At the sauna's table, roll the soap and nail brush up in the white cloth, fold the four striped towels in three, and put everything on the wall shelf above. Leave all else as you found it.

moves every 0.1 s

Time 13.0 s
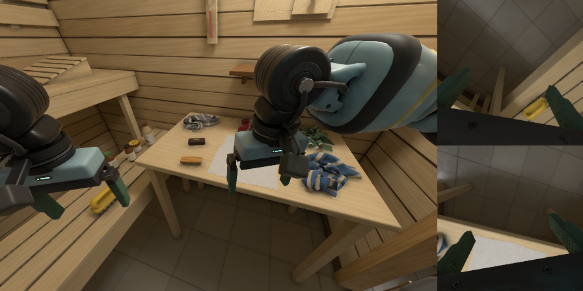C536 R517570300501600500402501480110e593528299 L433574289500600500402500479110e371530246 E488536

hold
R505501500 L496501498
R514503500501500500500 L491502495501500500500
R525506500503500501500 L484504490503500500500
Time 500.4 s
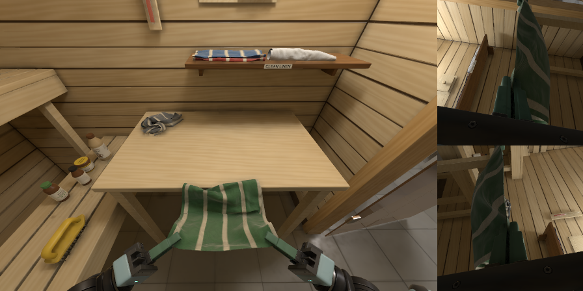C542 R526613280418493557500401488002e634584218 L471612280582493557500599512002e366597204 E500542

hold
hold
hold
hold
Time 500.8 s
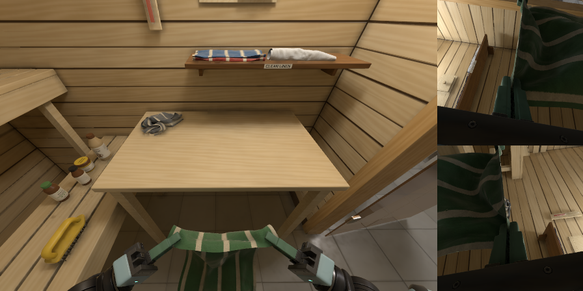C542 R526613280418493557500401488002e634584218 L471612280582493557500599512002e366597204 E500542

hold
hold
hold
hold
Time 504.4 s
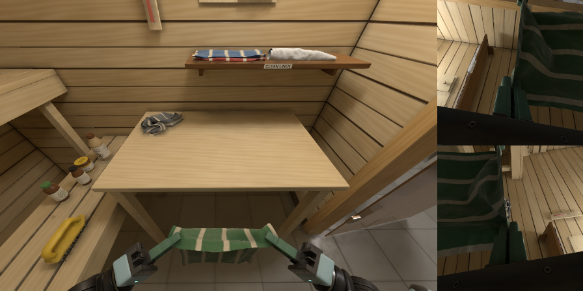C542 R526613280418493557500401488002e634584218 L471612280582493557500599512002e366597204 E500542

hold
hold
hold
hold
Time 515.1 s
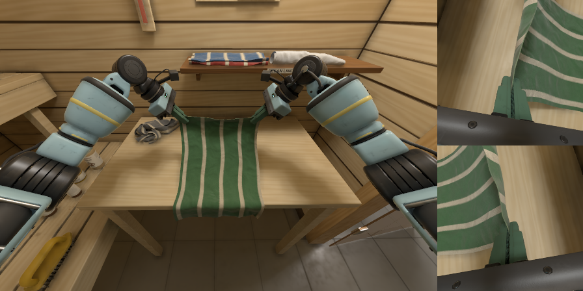C542 R526580365446582519499477597002e587565290 L466580364554582519501522403002e407567290 E500542

R499524504507501501500 L499524504507500500500e490516492
R500525502508501500500 L500525502508500500500
R501525500509500500500 L500526500509500500500
R501525498509500500500 L500525498509500500500
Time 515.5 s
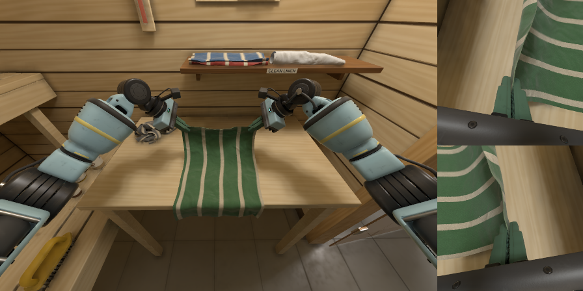C542 R525590366445579528499466594002e591573287 L466591365554579529501534406002e402575286 E500542

R501522496509500500500 L499522496508500500500
R500518491508500500500 L500518491508500500500
R500514486507500500500 L500514486508500500500
R500511480507500500500 L500511480507500500500
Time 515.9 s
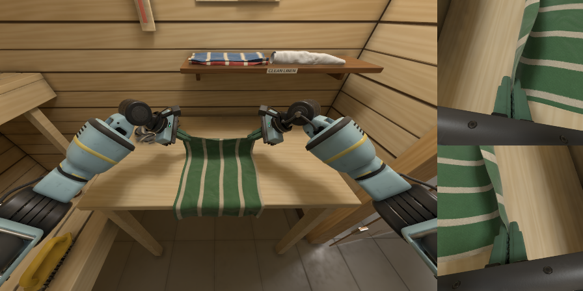C542 R526599362445575537499455589002e597581280 L466599361554575538501545411002e397584280 E500542

R501509477508500500500 L500510476507500500500
R501509476507500500500e517516479 L500510476507500500500
R500510477507500500500 L500510477507500500500
R500510478506500499500 L500509477506500500500e484509481
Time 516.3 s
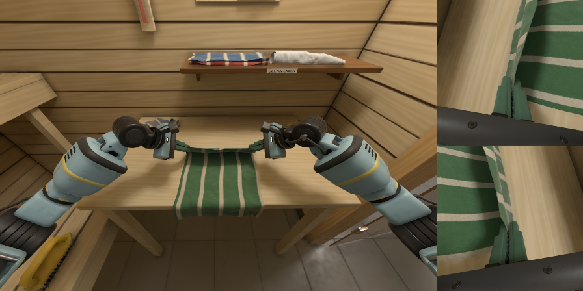C542 R525603352445570545500445584002e605588271 L466603351554570546501554416002e389590271 E500542

R501509479506500499500 L501509477506500500500e485508482
R501509478506500500500 L501509478506500500500
R500509478505500500500 L500510478505500500500
R500508478505500500500 L500508478505500500500
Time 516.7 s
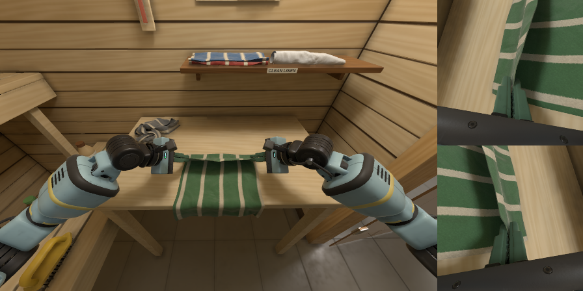C542 R526606342445566551499438579002e610591263 L467606341554566552501561421002e383594263 E500542

R500508477505500500500 L500508477505500500500
R500508477505500500500 L500508477504500500500
R500507478504500500500 L500507478504500500500
R500506482503500500500 L500505482503500500500
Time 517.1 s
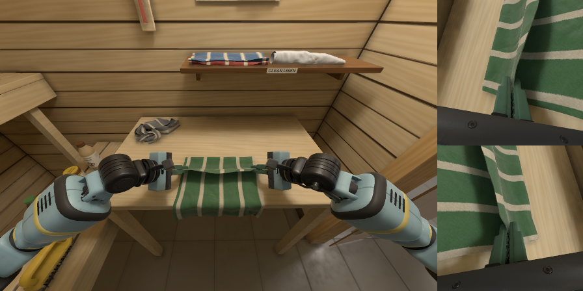C542 R526610332445562556500433574002e615594255 L467610332554563556501566425002e379597255 E500542

R500504487502500500500 L500503487502500500500
R500502493 L500502493
L500501498501500500500
hold
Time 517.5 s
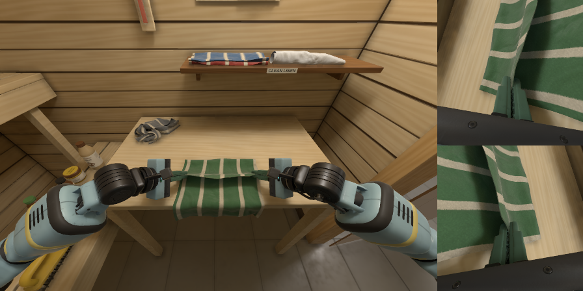C542 R526611328445561557500432573002e616595252 L467610328554561558501568427002e378598252 E500542

hold
hold
R500500500501500500520 L500500500500500500520
hold
hold
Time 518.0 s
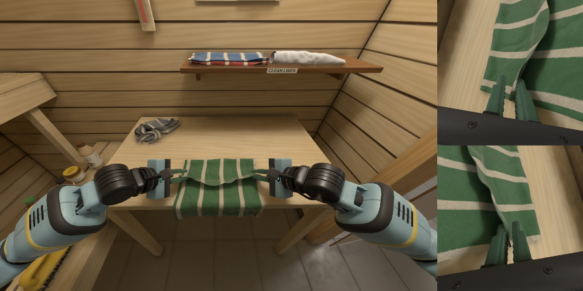C542 R526611328445561557500431573016e616595252 L467610328554561558501568427022e378598252 E500542

hold
hold
hold
R502498498 L498498498
R505495496 L495495496
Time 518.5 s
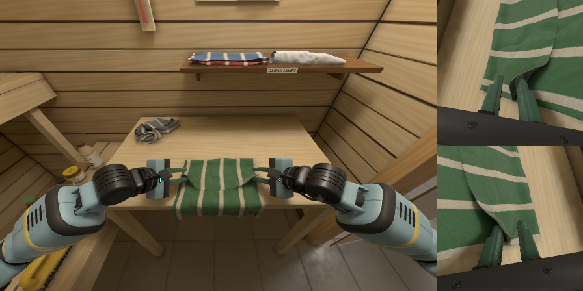C542 R526610328445561557500431573022e617595252 L466610327554561558501568427022e378598251 E500542

R508492493 L492492493e490490497
R509490492500500500503 L491490491500500500503
R510488491 L490489491
R509488491 L490489491
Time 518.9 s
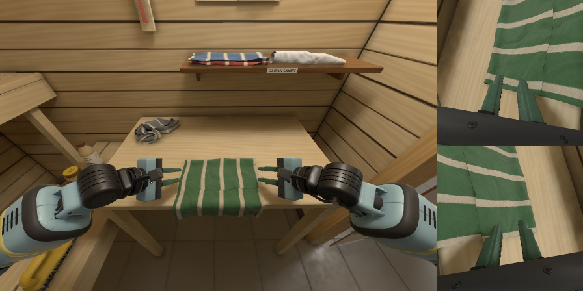C542 R530606325445561557500431573025e621591249 L463606324554561558501568427022e373594249 E500542

R508491493 L492491492
R506494495 L494494495500500501503
R503497497 L497497498
L499499500500500500500
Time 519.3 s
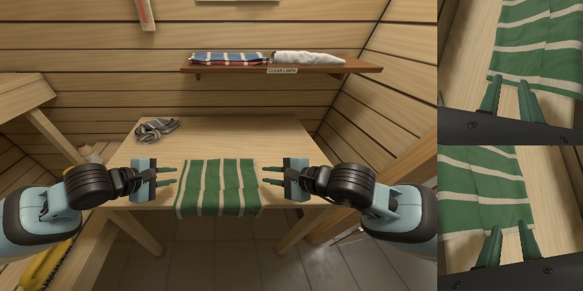C542 R532603322445561557500431573025e624589247 L460603322554561558501568427025e370592248 E500542

L500500500
hold
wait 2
R503498497503500500500 L496499497503501499500
R507496493507499501504 L492497493507502499504
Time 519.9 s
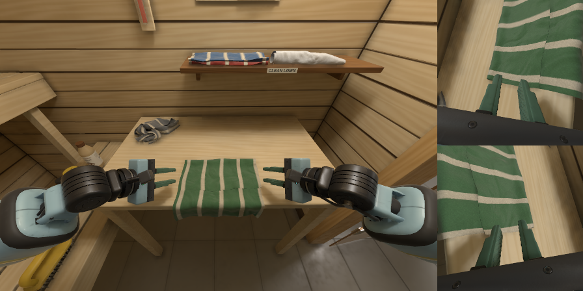C542 R533603321445559559500429571027e624588246 L459603321555559559501570429025e369591246 E500542

R511495488511498501500 L488495488511502498500
R512495485514497502503 L487495485514503498503
R511496484515497502500 L488496484516503498500
R508497483516496502503 L491496484516503498503
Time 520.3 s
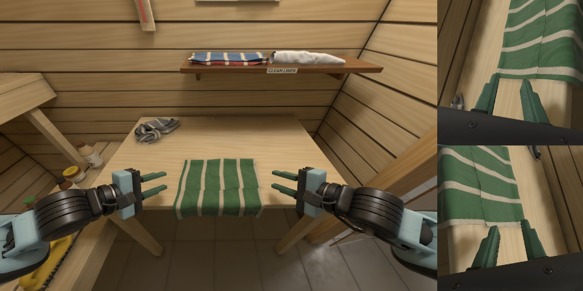C542 R538601315440544567500416555035e632584234 L454601315559544568500584445035e361587233 E500542

R504497482516497501500 L495497483516503498500
R501499482516498501504e500511467 L498498482516502499504
R499501481516499501500e492524462 L500501481516501499500
R500504480516500500503e484532455 L501503480516500499503
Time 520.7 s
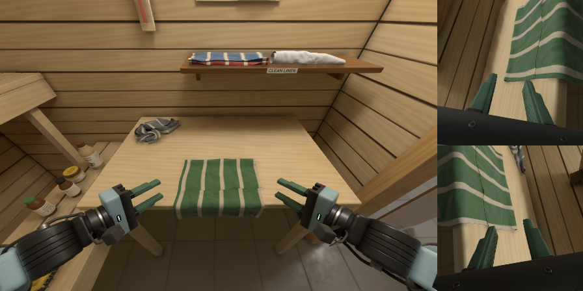C542 R539600308438528573500407536039e633587219 L453600308562528574500593464039e359588218 E500542

R500506480516500500500e477536449 L501505480516500500500
R501508480516500500503e474532448 L500507480516500500503
R501510481515500500500e475523453 L500508481516500500500
R501510482515501499504e477515460 L500509483516499500504
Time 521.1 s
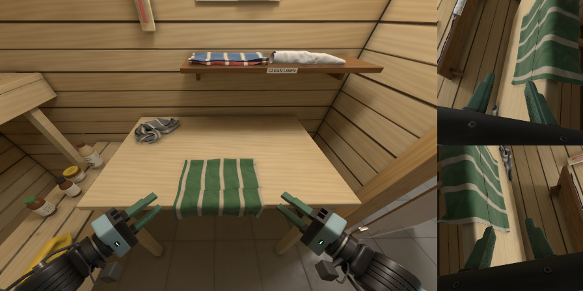C542 R539603299438508578500400510049e623600198 L453603298562507578501600490049e366597200 E500542

R500511484516501500500 L500511485516499500500
R498513485516500500503 L501512485516499500503
R497516486516501500500 L503515485516499500500
R496518486516501500504 L505518486516498500504
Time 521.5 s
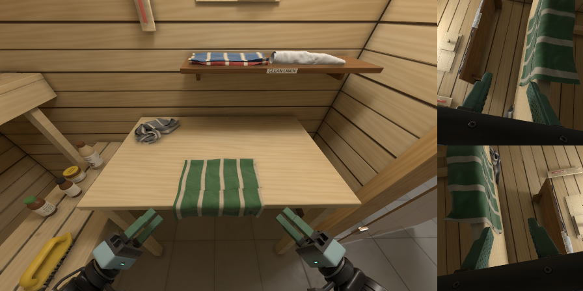C542 R538609292439488579500401485056e615604186 L454609291560488579500599515056e381606183 E500542

R494521485516501500500 L506521486516498500500
R493523487516501500503 L508523487516499500503e546519481
R492524490516501501500 L508524489516499500500e544519490
R492523493516501501500 L508524492516499499500
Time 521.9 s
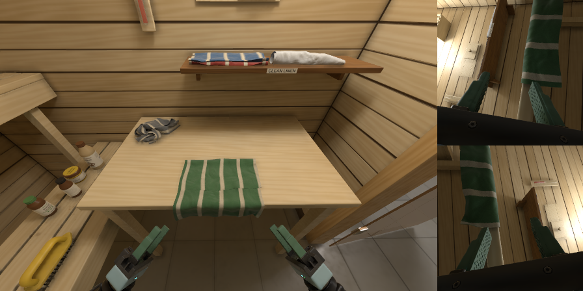C542 R535619287441469575500408462059e609608186 L457619286558469575500592538059e401615174 E500542

R493523496516501501500e493514521 L507523496516499499500
R494523498516501501503e493515526 L506522499516499499503
R495523501516501501500e490516529 L506522501516499499500
R495523503516501501500e486517531 L506523503516499499500
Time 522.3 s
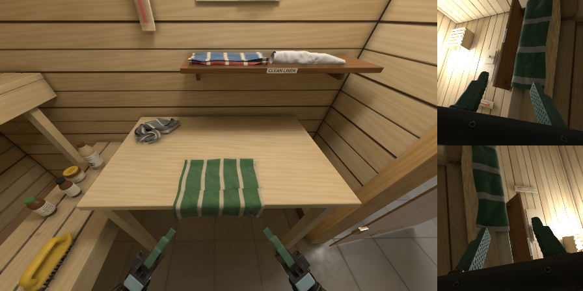C542 R533629286443451566501420441062e605615196 L459629286556451567500581559062e414622180 E500542

R494523506516501501500e483517535 L506523505516499499500
R494523507515502501500e481517536 L506523507515499499500
R496519507513501501500e483513531 L504519507513499500500
R497514506509501500503e486508524 L503514506509499500503
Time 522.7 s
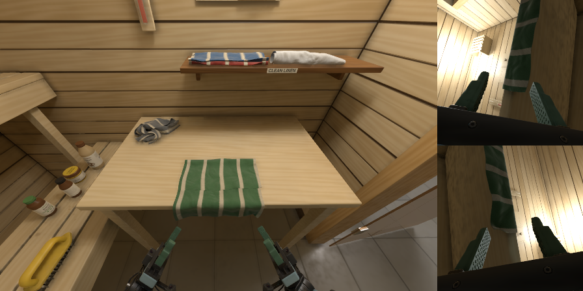C542 R531638289445437555501434425063e598622210 L462638288554437556500566575062e422629193 E500542

R498507503 L502508503
R499502501501500500500 L501502501501500500500
L500500500
hold
hold
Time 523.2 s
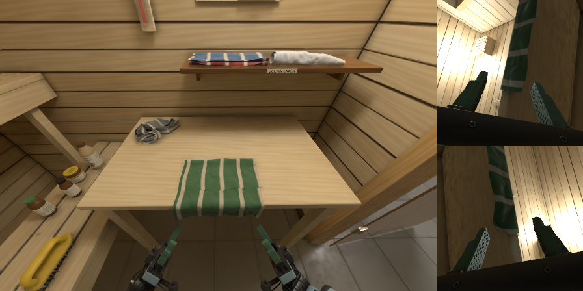C542 R530639289445436554500436424065e595623214 L462639289554436554500565576065e424630197 E500542

hold
hold
hold
L500500499
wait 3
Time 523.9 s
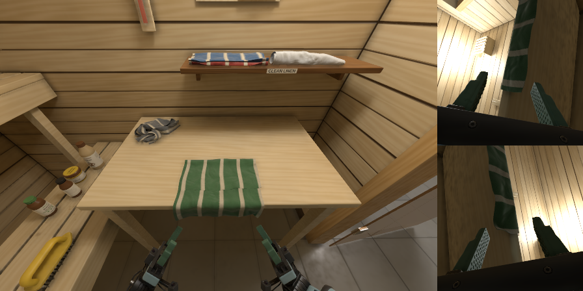C542 R530639289445436554500435424065e596623214 L462639289554436555500565576065e423630197 E500542

R499500505 L501500504
R497500511e499501512 L502500509
R495499517e499500519 L503499514
R495498520e499499522 L504499517
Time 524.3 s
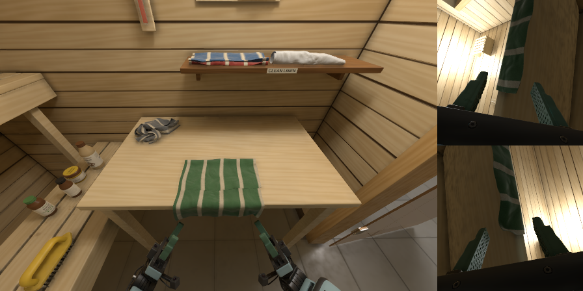C542 R529639295445436554500436424065e595623218 L463639293554436554500565576065e424630200 E500542

R494497519e499499522 L504497517
R494496517500500500497e499498520 L504497515500500500497
R495493514e501497518 L504495513
R495491512500500500497e504495516 L505492511501500500497
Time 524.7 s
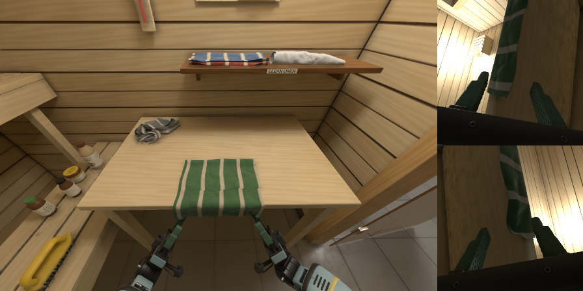C542 R526637302445436554500436423059e595622227 L465637299554436554500564577059e425631205 E500542

R495486510e508494514 L505487509
R495482507500500500480e511493511 L504482507500500500480
R496486502 L503486504499500500500
R497493497499500500468 L502493501498500500468
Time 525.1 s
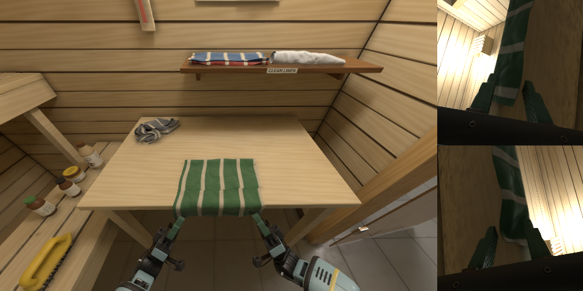C542 R524631304445436554500435424032e599620231 L466631302554436554500565576032e425631205 E500542

R499498494498500500500 L502498499498500500500
R500500493497500500475 L501500498497500500475
R500502495497500500500 L500502498497500500500
R500502497498500500500 L500502497498500500500
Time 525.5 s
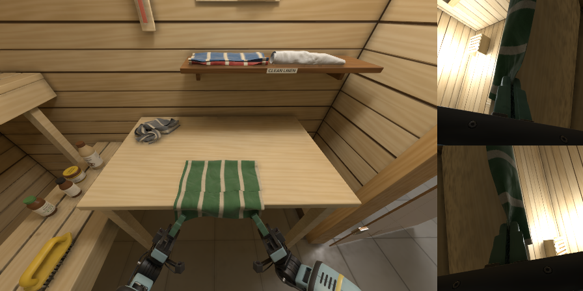C542 R524631301445438556500432426002e600619228 L467631301554438557500567574002e425631203 E500542

R500501499 L500502498
hold
hold
hold
hold
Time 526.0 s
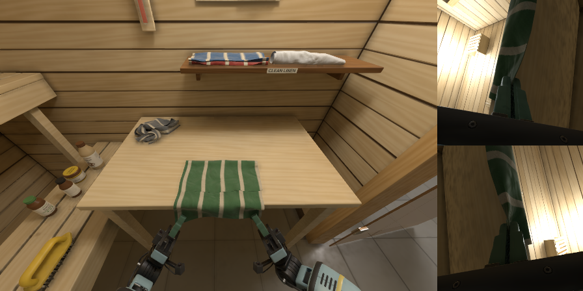C542 R524631301445438557500432426002e601619228 L467632301554438557500568574002e425631202 E500542

B495500500
B483500501
B470500502
R500499496500500500500 L500498497500500500500 B463500502
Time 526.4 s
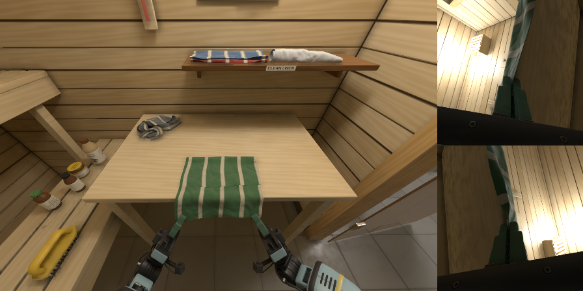C542 R524631301445438556500432426002e601619230 L467632301554438557500568574002e425631204 E500542

L500499498 B468500502
B483500501
hold
hold
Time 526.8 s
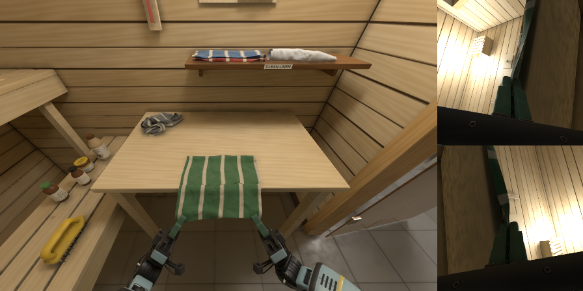C542 R524631301445439557500432427002e601619227 L467632301554438557500568573002e425631201 E500542

hold
hold
hold
hold
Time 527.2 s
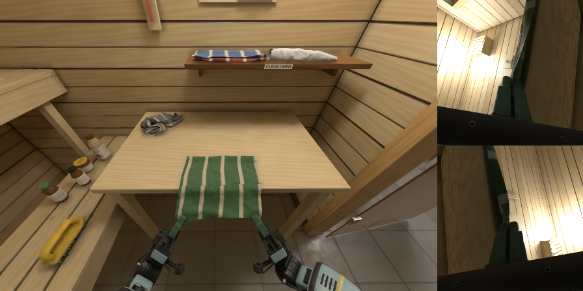C542 R524631301445439557500432427002e601619228 L467632301554438557500568573002e425631202 E500542

R500497500497499499500 L500497500497501501500
R500493499494498498500 L500493499494502502500
R501489499490497498500 L500489498490504502500
R501486498487496497500 L501486498487505503500
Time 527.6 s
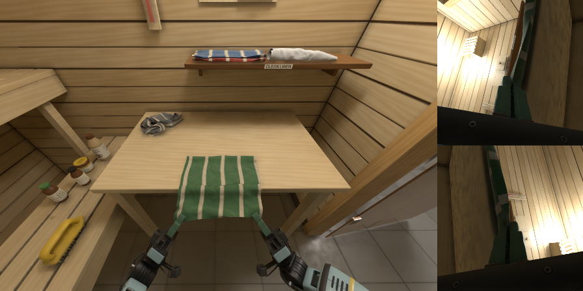C542 R524628301442447561501424435002e606616226 L467628300558446561501576565002e421629198 E500542

R500485497486495497500 L501484498486505504500
R500485497486495497500 L501484497486505504500
R500485497486495497500 L500485497486505503500
R499485497486495496500 L501485497486505503500
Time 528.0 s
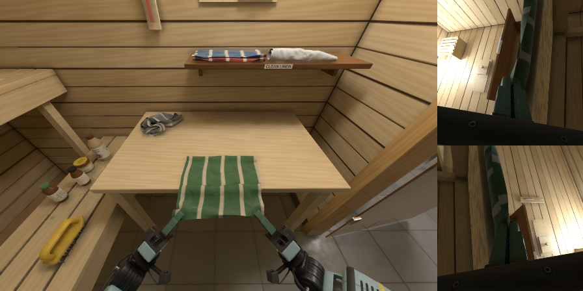C542 R524621299435464566501412452002e616609223 L467621299566463566501588548002e408625193 E500542

R499485496486495497500 L501485497486505503500
R499484496486494498500 L501484496485505502500
R499484495486494499500 L500484496485506501500
R499484496486495499500 L501484496486506501500
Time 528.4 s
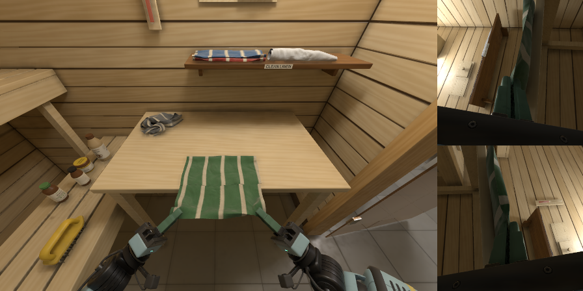C542 R524614298428480567501404472002e624601221 L468614298572480567501596528002e390618195 E500542

R499485495486495499500 L501484495486506501500
R499484495486494499500 L501484494486505501500
R499484494485494499500e511485497 L501484495486505501500
R499484494486495499500e508488495 L501484495486506501500
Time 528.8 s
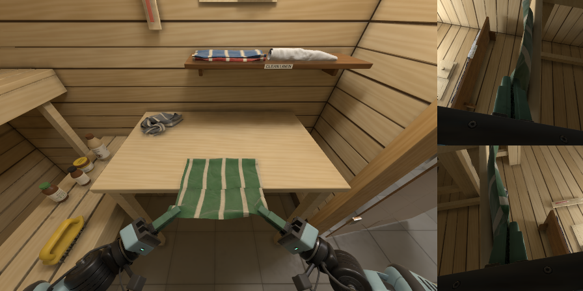C542 R524607295423496563500400494002e629594219 L468607295577495563501600507002e373606205 E500542

R499487495489496500500e507489497 L500487495489505501500
R499490496492497500500e506489502 L500491496492503501500
R500495498495498500500
L500498500498501500500
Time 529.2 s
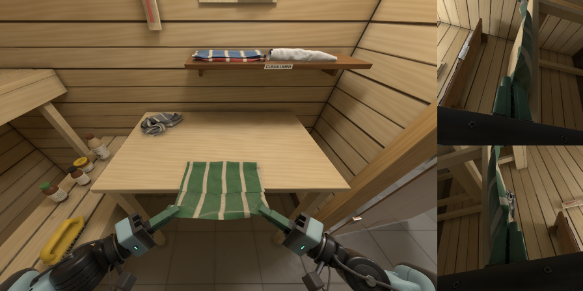C542 R524604294420502560500400504002e631590219 L468604294580502560500600497002e365597212 E500542

L500500500
L500500500500500500500
hold
hold
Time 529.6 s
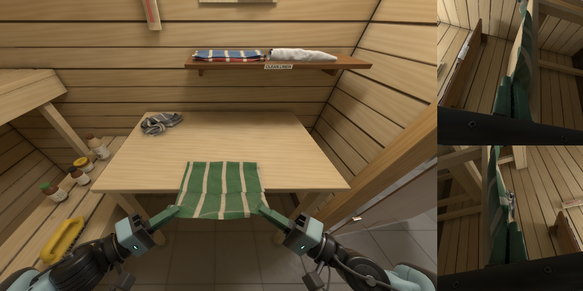C542 R524604294420502560500400504002e631590219 L468604294580502560500600496002e365597213 E500542

R500498498500497500500e501499499 L500500496499500500500
R500498496498495500500e503495500 L501499493498501500500
R501499496495493500500e508481514 L502498492496501500500
R501498498493492501500 L502498494494501500500
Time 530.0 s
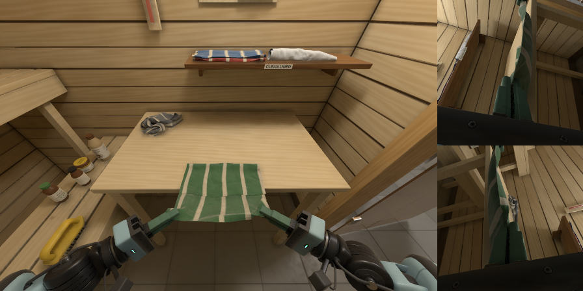C542 R524603293415504553500400508002e633586221 L469604291580505559500600492002e364595213 E500542

R502497501490494501500 L501497499491501500500
R502495504488497501500 L501495503488500500500
R500494506487497501500 L501495506487500500500
R500493509487497501500 L501494509487500500500
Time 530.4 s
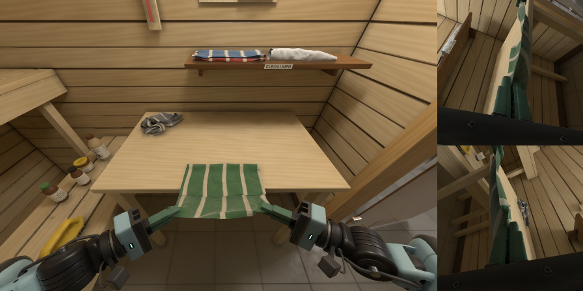C542 R524601295412511547501403525002e636576229 L469602293581515557500597475002e360588220 E500542

R500494511488498500500 L500494512489500500500
R500494511490499500500 L500494512491500500500
R500494510492499500500 L500494512492500500500
R499493510493499501500 L500495513492500501500
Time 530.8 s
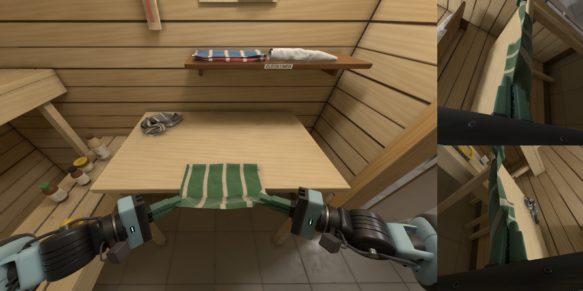C542 R524599299411518543500408538002e637568237 L470599298581522555500593462002e358581230 E500542

R499494511493499501500 L500495514493500501500
R500496509495499500500 L500496511495500500500
hold
L500499501
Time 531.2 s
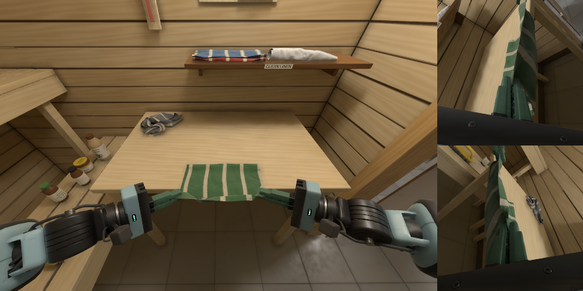C542 R524598302411520541500410544002e636561242 L470598302580526553500590457002e358577236 E500542

hold
hold
hold
R500498503497501499500 L500499502496499500500
R501497506493502499500 L500498506493499501500
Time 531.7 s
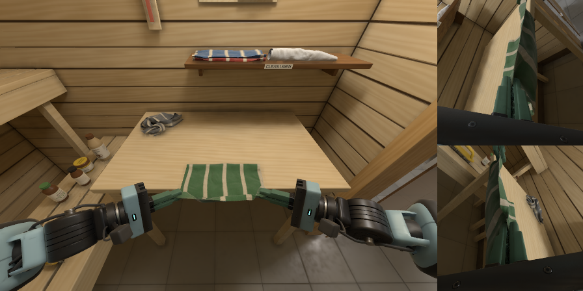C542 R524598302411520541500410544002e636561243 L470598302580526553500590456002e358577236 E500542

R502496509489503498500 L500497509489498502500
R502496512487504497500 L500496512487497503500
R502496513485505496500e497486511 L500496512485497503500
R502497513485505496500e496482513 L500497512485497503500
